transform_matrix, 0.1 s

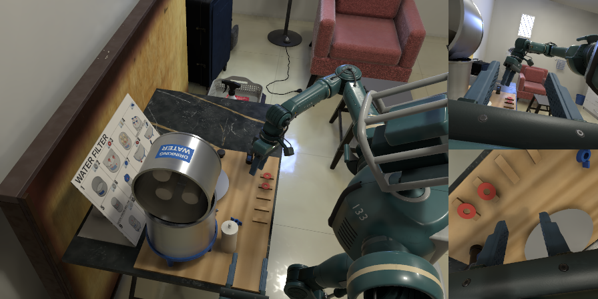R 381 -268 866, 21 19 -96, 40 88 27, 42. L 349 156 984, 1 -94 35, -100 -1 0, 61. Base. Camera 333 682 1836, 12 -72 -69, -98 -20 3
right matrix: -0.891 0.403 0.208 0.381 0.441 0.876 0.195 -0.268 -0.104 0.266 -0.959 0.866; gripper: 0.042
left matrix: -0.004 -1.000 0.011 0.349 0.349 -0.012 -0.937 0.156 0.937 0.000 0.349 0.984; gripper: 0.061
base: 0.000 0.000 0.000

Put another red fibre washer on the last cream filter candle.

right matrix: -0.975 0.081 0.206 0.357 0.092 0.995 0.045 -0.282 -0.202 0.063 -0.977 0.845
left matrix: -0.003 -1.000 0.011 0.350 0.349 -0.011 -0.937 0.156 0.937 0.001 0.349 0.984
